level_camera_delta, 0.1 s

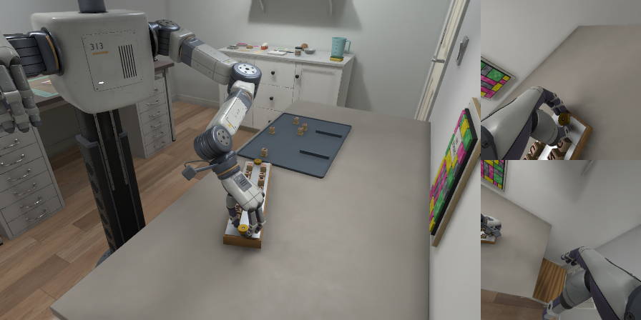R -347 172 447, 0 100 0, 73 0 -69, 96, tips 15 -12 123, 21 106 124, 4 106 125, -13 107 122, -28 104 102. L 10 522 565, 0 100 0, -79 0 61, 26, tips 15 -27 124, 23 -68 125, 6 -69 125, -10 -43 55, -22 -42 51. Base. Camera 1434, 0 50 86, 100 -1 0

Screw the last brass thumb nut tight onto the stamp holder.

R500500499 L499501499500443500502t500502500i500499500m500499500r500501502l501501501 B500500500
